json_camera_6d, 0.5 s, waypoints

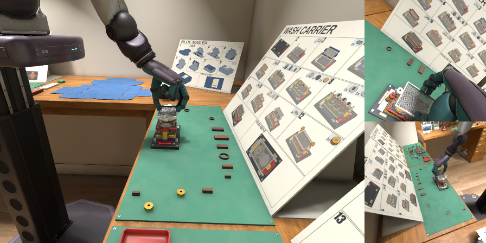R -40 -44 607, -2 92 39, 100 3 -3, 40, tips 14 20 124, 24 74 125, 7 76 125, -10 43 56, -22 41 51. Base. Camera 1186, 3 -92 -39
{"arm": {"position": [-0.040, -0.044, 0.607], "rotation": [0.039, -0.387, 0.921, 0.999, 0.031, -0.029], "gripper": 0.040, "thumb": [0.014, 0.020, 0.124], "index": [0.024, 0.074, 0.125], "middle": [0.007, 0.076, 0.125], "ring": [-0.010, 0.043, 0.056], "little": [-0.022, 0.041, 0.051]}, "base": [0.000, 0.000, 0.000]}

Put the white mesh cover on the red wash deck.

{"arm": {"position": [-0.044, -0.039, 0.614], "rotation": [0.038, -0.388, 0.921, 0.999, 0.033, -0.027], "gripper": 0.025, "thumb": [0.016, 0.031, 0.122], "index": [0.023, 0.069, 0.124], "middle": [0.006, 0.071, 0.124], "ring": [-0.010, 0.043, 0.056], "little": [-0.021, 0.041, 0.051]}, "base": [0.000, 0.000, 0.000]}
